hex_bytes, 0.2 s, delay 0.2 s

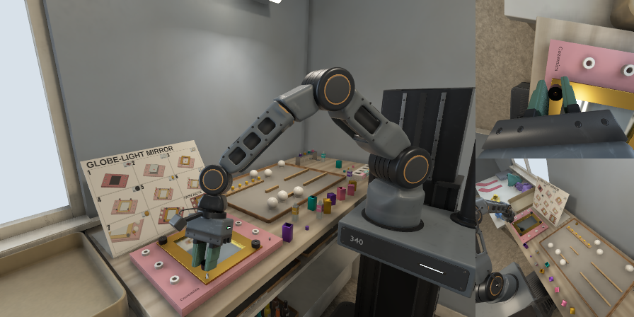R -87 372 496, -16 92 -35, -90 1 44, 24. Base. Camera 450, -1 25 97, 100 3 0

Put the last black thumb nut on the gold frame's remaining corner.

7E180685E800800800D2A800800800
